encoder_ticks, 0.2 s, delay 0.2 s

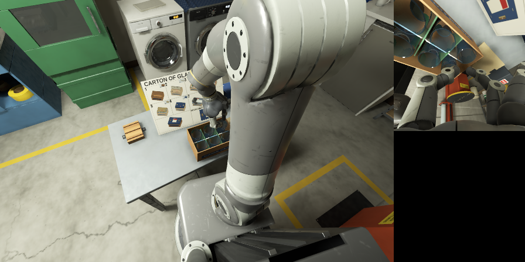R joints -16 8 -14 131 -39 60 45, 411 -81 156, -11 -34 -93, 73 -66 16, 14, tips 0 -11 175, 30 127 155, 0 26 178, -30 127 155. Torso joints 717. Base. Camera 7 140 772, 52 -13 -84, -24 -97 0
1871,2136,1887,3536,1600,2727,2561,14,0,-11,175,30,127,155,0,26,178,-30,127,155,717,0,0,2048

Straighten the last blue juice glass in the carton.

1866,2139,1893,3541,1583,2720,2531,14,0,-11,175,30,128,154,0,26,178,-30,127,155,717,0,0,2048
